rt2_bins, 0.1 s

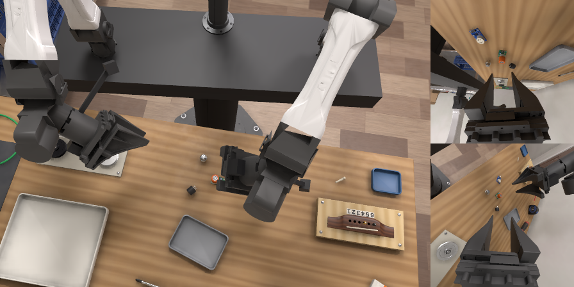R 355 -136 173, 19 74 -65, 68 38 63, 37. L 405 65 87, -13 -62 -78, 99 -5 -13, 38. Camera 612 31 838, -35 -2 -93, -6 100 0

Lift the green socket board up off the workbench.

0 132 131 126 131 137 124 129 128 127 125 127 120 116 126
